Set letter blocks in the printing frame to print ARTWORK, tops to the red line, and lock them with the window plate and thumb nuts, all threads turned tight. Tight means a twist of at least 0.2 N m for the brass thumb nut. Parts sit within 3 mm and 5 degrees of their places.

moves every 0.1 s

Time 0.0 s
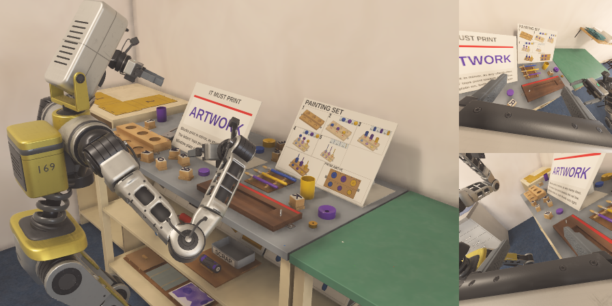C521 R485639599455538581589518541110e475661508 L444599666589546502511485402110e361625703

hold
R500498500 L500498500
R500492500e500492500 L500492500e500492500
R500485500e500484500 L500485500e499484500
R500478500e500479500 L500478500e500479500
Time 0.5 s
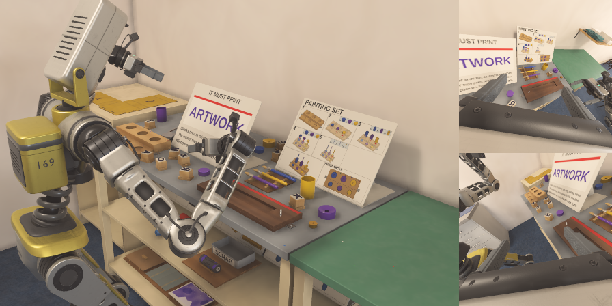C521 R485635599455538581589518541110e475657508 L444595666589546502511485402110e361621703

R500474500e502477501 L500474500e503476500
R500474500e502476501 L500474500e503476500
R500478500e500478500 L500478500e500478500
R500479500e500478500 L500478500e500478500
R500478500e500478500 L500478500e500478500
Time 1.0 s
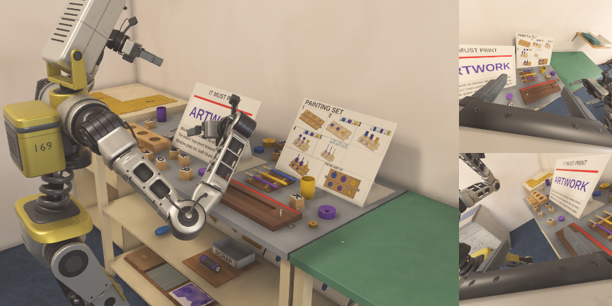C521 R485622599455538581589518541110e476645508 L444581666589546502511485402110e362609703

R500478500e500478500 L500478500e500478500
R500478500e500479500 L500479500e500479500
R500479500e500480500 L500479500e500479500
R500482500e499481500 L500482500e499481500
R500487500e496483499 L500487500e495484500
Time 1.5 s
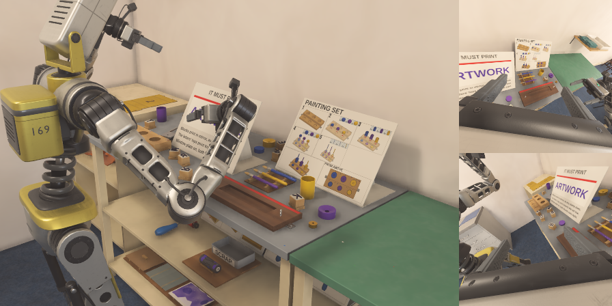C521 R485611599455538581589518541110e476634508 L444571666589546502511485402110e362597703

hold
hold
hold
hold
hold
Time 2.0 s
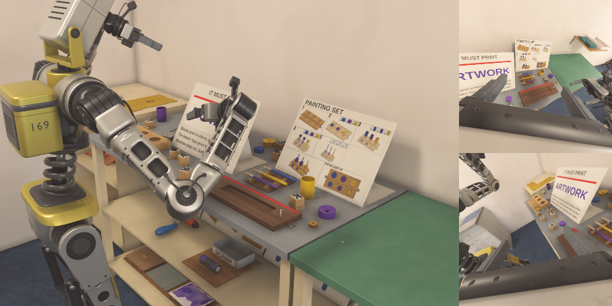C521 R485610599455538581589518541110e475632508 L444570666589546502511485402110e361595703

L498505508500496501500
L495512519499492503500
L489521532498486505500
L484527542498481506460
L480531545498478507460
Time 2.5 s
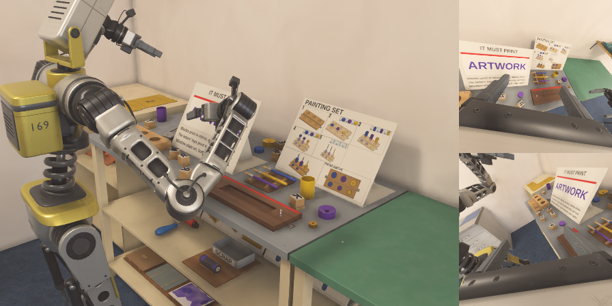C521 R485610599455538581589518541110e475632508 L439580681582553521534484407086e350597702

L477532544497478508460
L473532542496478508489
L470531540496477507500
L467531536496477507500
L465531533495478506500
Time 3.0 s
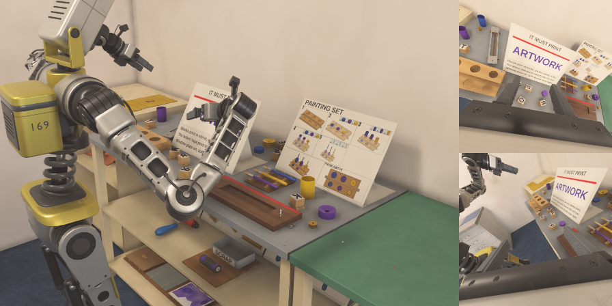C521 R485610599455538581589518541110e475632508 L423597702560565547570485431060e329591697

L463530531494478506500
L462530528494478506500
L461530524494478506500
L460530520494478505500
L459529517493478504500
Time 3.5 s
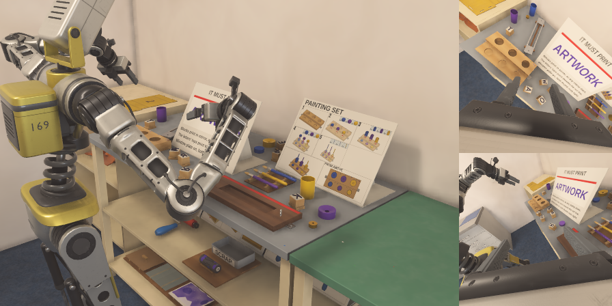C521 R485610599455538581589518541110e475632508 L403613716532576557593487466060e314574686

L459529514493479504500
L460529511492479504500
L461528507492478503500
L461527504492478503500
L462527502492479503500
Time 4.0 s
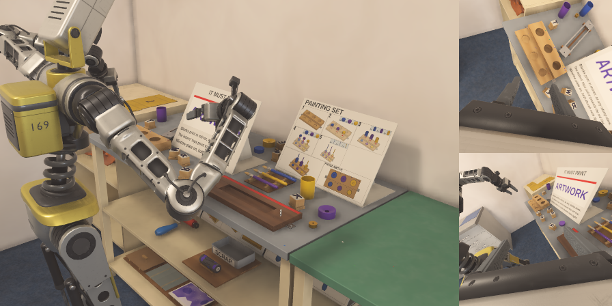C521 R485610599455538581589518541110e475632508 L381628720505585553599490507060e310565680

L463527499492479502500
L465527496492479501500
L467526494492479500500
L471524494492481500500e497500497
L478518494493485500500
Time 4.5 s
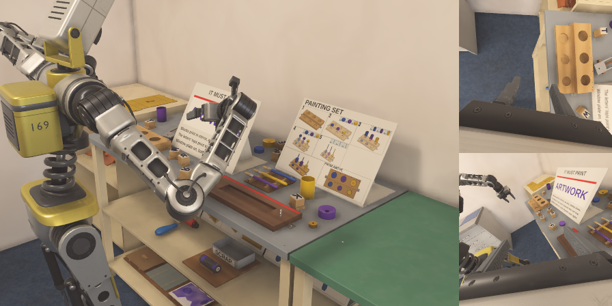C521 R485610599455538581589518541110e475632508 L364642718487592538590495544060e309562677

L486512495496489500500
L493506497498494500500
L498502499
hold
hold
B500500498
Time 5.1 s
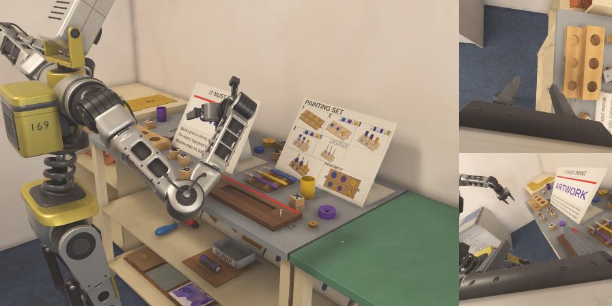C521 R485610599455538581589518541110e475632508 L361644717484593535586496551060e308562677

B501500494
L500500500 B503500487
B505500479
B506500472
L501500500 B507500466
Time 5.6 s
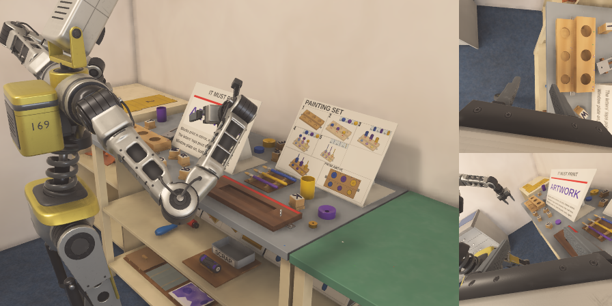C521 R488610593461538584592518534110e472632503 L373644719487593536590496544060e316562682

R500500499 B508500459
B510499452
L501500500 B511499447
B512499442
B513499436
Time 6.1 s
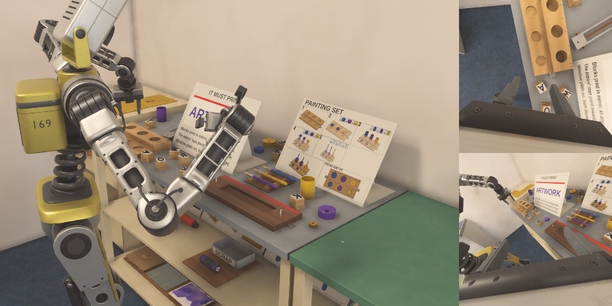C521 R493610577476538589597518518110e462632491 L402644721493593537596496528060e341562695

B514499431
L501500500 B515499427
B516499424
L501500500500501500500 B517499421
B517499419
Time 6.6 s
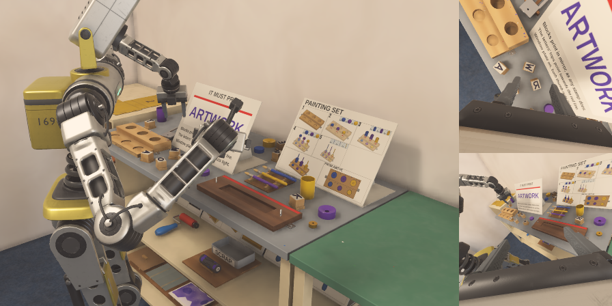C521 R497610547504538592598518488110e443632476 L453645712505593537600496497060e383563706

R500500499 B517499417
B517499415
B518499414
B518499415
B518498416
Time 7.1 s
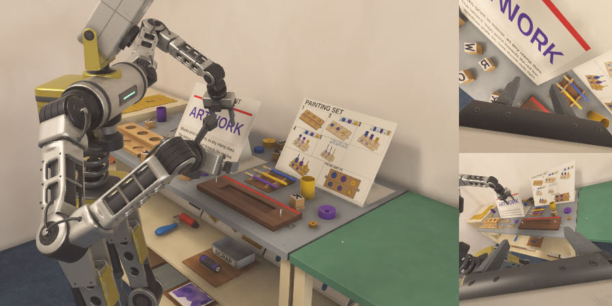C521 R490610517533538586589518458110e417632466 L501645687516593534594496466060e431563703

B517498416
B517499418
B516499420
R500500501 B516499424
B515499427
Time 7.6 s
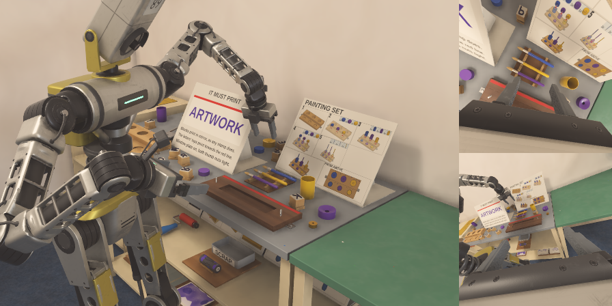C521 R476610492557538573573518434110e390632464 L536644651526593528580496440060e475563686

L499499500 B514499431
B513499435
B513499441
B512500446
R501500501 B510500452
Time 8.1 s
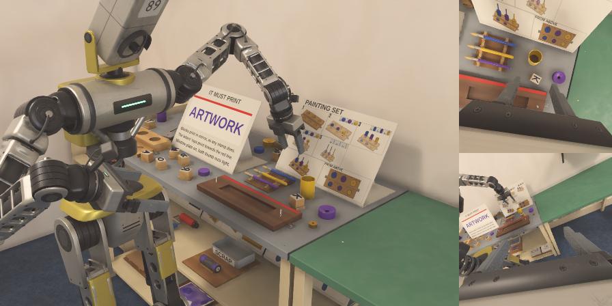C521 R461610476571538558556518419110e370632469 L555644618531593521564496424060e504562665

L500500501 B508500458
B507499465
B506500471
B505500478
L500500501 B503500485
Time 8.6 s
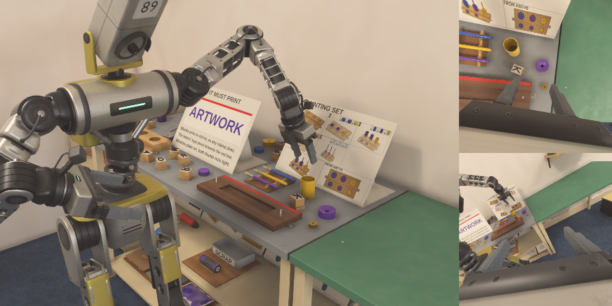C521 R452610470578538550547518414110e360632473 L561644600533593518555496417060e517562651

R501500500 L500500502500499500500 B501500493
L499500501
hold
hold
R500500500
L500500500
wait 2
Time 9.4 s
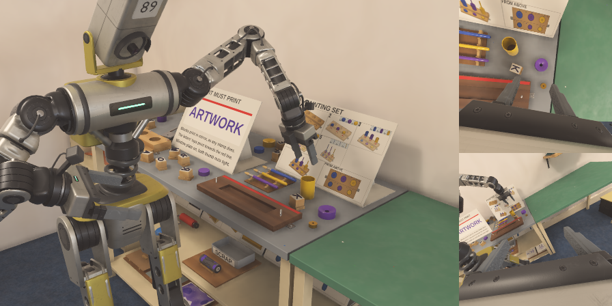C521 R451610469578538550546518413110e359632474 L561644599533593518556496417060e518562650

hold
L499502499
L499507497499498501500e504508500
L497514494498496503500e508517500
L496519489497494504500e512524499
L494524484497494505500e516530496
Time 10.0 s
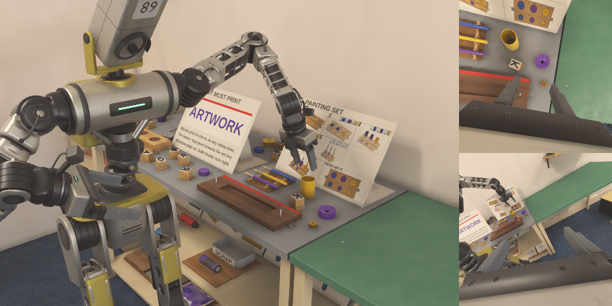C521 R451610469578538550546518413110e360632473 L560650597529594517560496420060e522569649

L492527479497494505500e519534490
L491528473498494505500e522536485
L491528468499495504500e525535477
L491525464501497503500
Re501500500 L491521463503499501500e525529465
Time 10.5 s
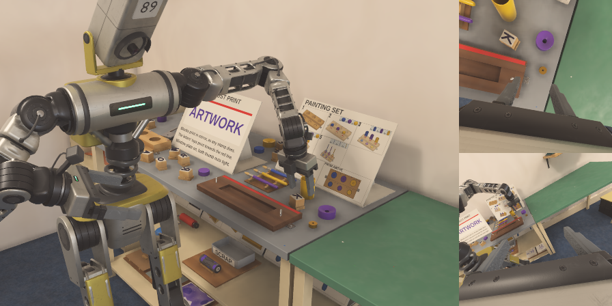C521 R451610469578538550546518413110e359632473 L556663584520596516567498426060e534587639

L493515462504500499500e523524462
L497508462504501496500e521516459
L498505466504501494500e518508458
L501500470504502493500e514503461
L503497476504502493500e511499465
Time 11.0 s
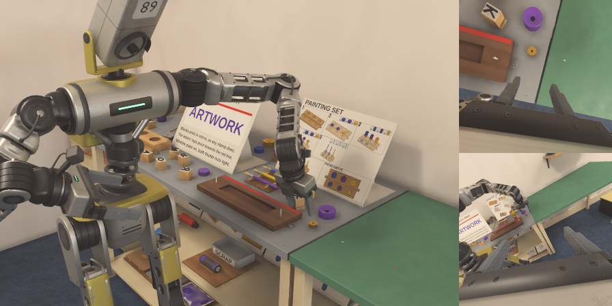C521 R451610469578538550546518413110e360632474 L554668563527593524566500425060e544594618

L503496481503501493500e508497473
L503495487502501495500e504499481
L502497493501501497500e502498491
hold
hold
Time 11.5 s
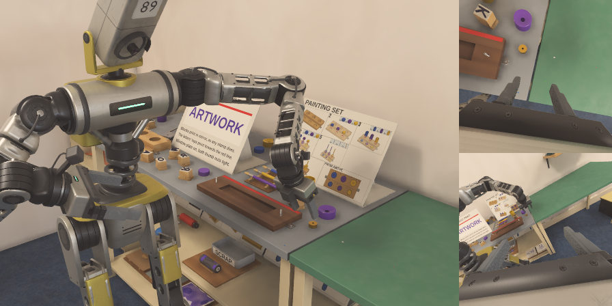C521 R451610469578538550546518413110e360632474 L555667557535590527565497424060e546593609

hold
hold
B498500500
B494500500
B487500500
B480500501
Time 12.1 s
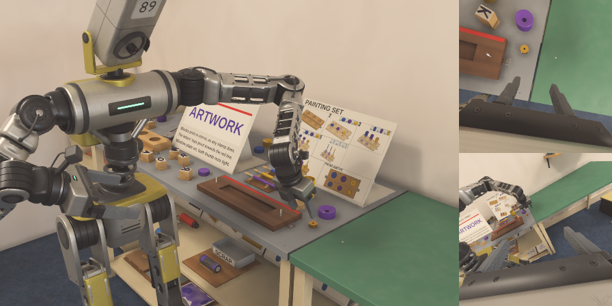C521 R450610471578538550546518413110e358632476 L554667559535590527565497424060e545593612

B474500501
B468500501
B462500500
B457500500
B452500501
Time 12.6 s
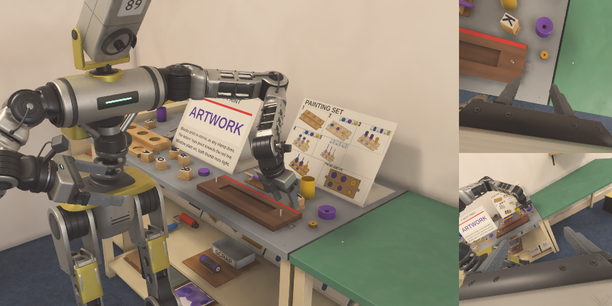C521 R439610485578538550547518413110e347632490 L542667573535590527565497424060e533593626

B447500501
B442500501
B438500501
B435500502
B432500502
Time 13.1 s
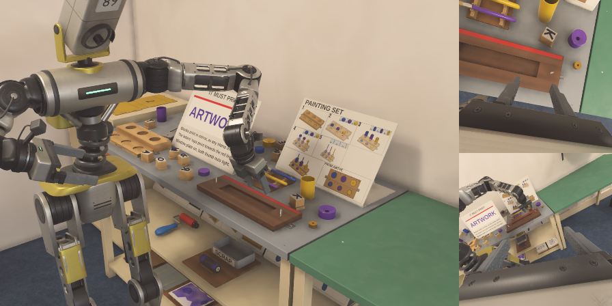C521 R419610510578538550547518414110e328632514 L523667599535590527566497425060e514593651

B430500501
B428500501
B427500501
B426500502
B425500501
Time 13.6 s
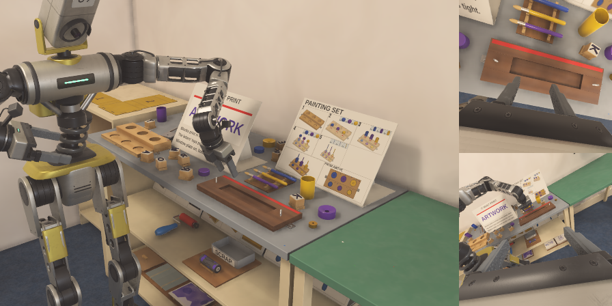C521 R396610541577538551547518414110e304632544 L498667629534590527566497425060e489593682

B426500501
B427499501
B429499502
B431500502
B433500501
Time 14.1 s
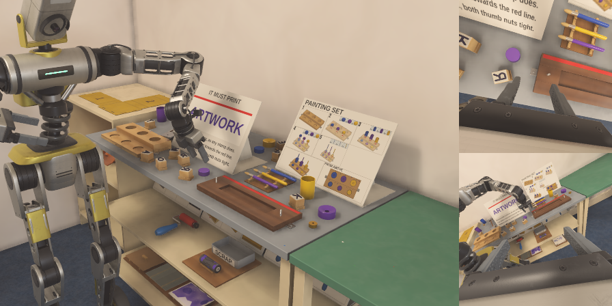C521 R371610571577538551548518414110e280632573 L473667660534590527566497425060e464593713

B436500501
B440500501
B445500501
B449500501
B454500501
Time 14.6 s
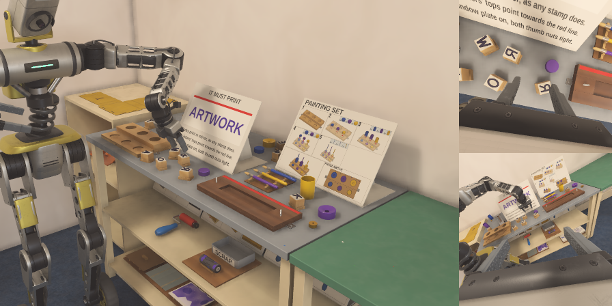C521 R352610595577538551548518414110e260632597 L454667685534590527567497425060e444593737

B460500501
B465500501
B471500500
B477500500
B484500500
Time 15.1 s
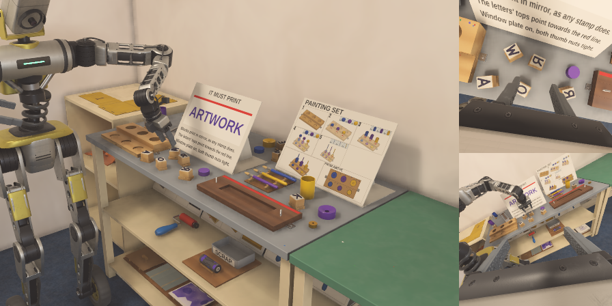C521 R340610609577538551548518414110e249632611 L442667699534590527567497426060e432593751

B490500501
hold
hold
hold
hold
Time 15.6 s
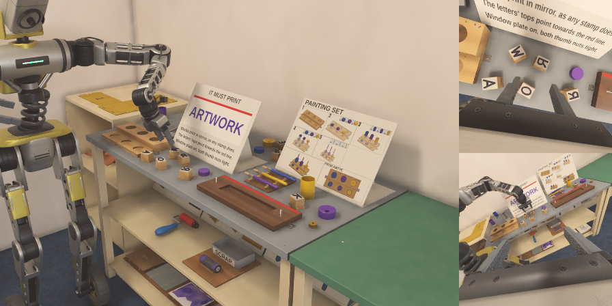C521 R339610611577538552548518414110e247632613 L441667701534590527567497426060e431593753

hold
L494499505501497499500
L487499510502492499500
L477500517503488498500
L469502522505485497496
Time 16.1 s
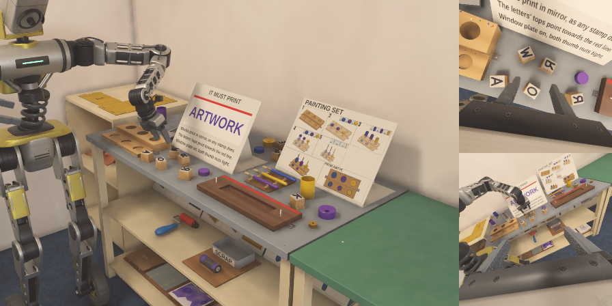C521 R339610611577538552548518414110e247632613 L437667704533589531572498431060e431594753

L465508526507485496500
L466514527508488496500
L471520524507491497500
L478523519505494498500
L487522511503496499500
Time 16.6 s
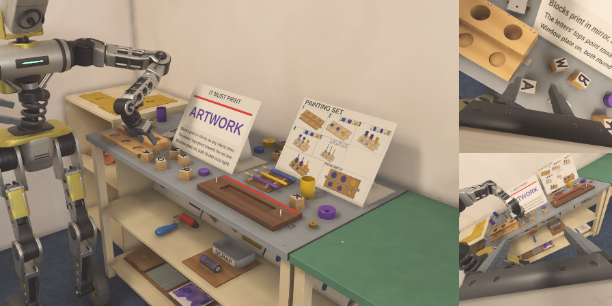C521 R339610611577538552549518414110e247632613 L419675717530582549586499449056e430601750

L495518505
L498510501
Le501498496
L500500500
hold
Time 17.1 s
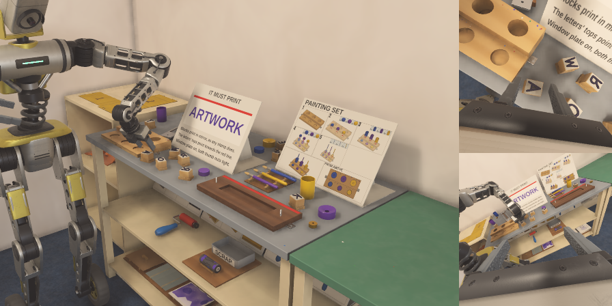C521 R339610611577538552548518414110e247632613 L418680719530581551587499450056e430602748

hold
L500500500501500500500
hold
hold
hold
L500501500
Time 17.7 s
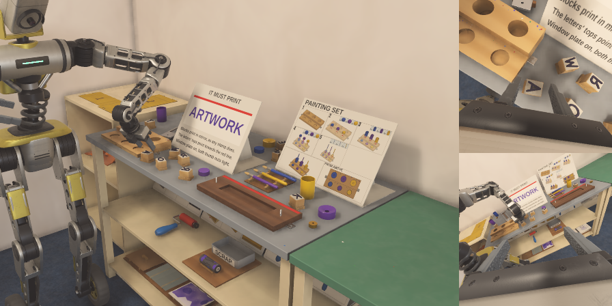C521 R339610611577538552548518414110e247632613 L418680719529581551587500450056e430602748

L501503500
L501506501499501500500
L500506501
L500506501
L500506500
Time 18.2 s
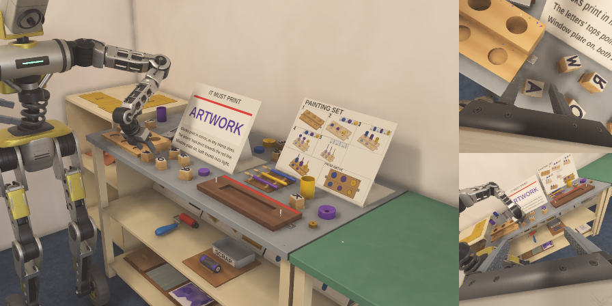C521 R339610611577538552548518414110e247632613 L418683719530581550586500450056e430603748

L500506499
L500506499
L500506500
L500505500
L500505500
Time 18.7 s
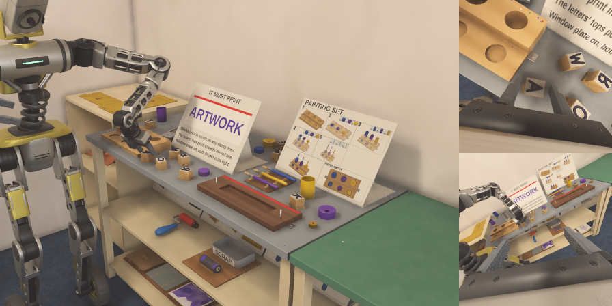C521 R339610611577538552548518414110e247632613 L418686719530581550586500450056e430605747

L500506500
L500506500
L500506500
L500505500
hold
